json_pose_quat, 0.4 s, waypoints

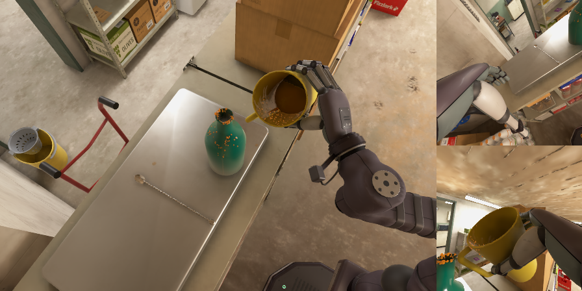R 588 -321 1613, 82 -28 -50, 22 -66 72, 94, tips 17 -11 140, 20 98 141, 3 99 141, -13 99 136, -28 95 121. L 455 194 1588, 0 0 -100, -100 0 0, 114, tips 15 24 137, 21 -109 141, 4 -109 140, -13 -110 136, -28 -111 118. Camera 522 42 2123, 24 -34 -91, -86 -51 -4
{"right": {"position": [0.588, -0.321, 1.613], "rotation": [0.305, 0.819, 0.282, 0.396], "gripper": 0.094, "thumb": [0.017, -0.011, 0.140], "index": [0.020, 0.098, 0.141], "middle": [0.003, 0.099, 0.141], "ring": [-0.013, 0.099, 0.136], "little": [-0.028, 0.095, 0.121]}, "left": {"position": [0.455, 0.194, 1.588], "rotation": [0.001, 0.707, -0.707, -0.001], "gripper": 0.114, "thumb": [0.015, 0.024, 0.137], "index": [0.021, -0.109, 0.141], "middle": [0.004, -0.109, 0.140], "ring": [-0.013, -0.110, 0.136], "little": [-0.028, -0.111, 0.118]}}

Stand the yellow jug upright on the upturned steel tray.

{"right": {"position": [0.568, -0.161, 1.585], "rotation": [0.129, 0.816, 0.327, 0.458], "gripper": 0.081, "thumb": [0.017, 0.034, 0.140], "index": [0.020, 0.072, 0.139], "middle": [0.004, 0.085, 0.139], "ring": [-0.012, 0.093, 0.137]}, "left": {"position": [0.456, 0.194, 1.587], "rotation": [0.000, 0.707, -0.707, -0.001]}}
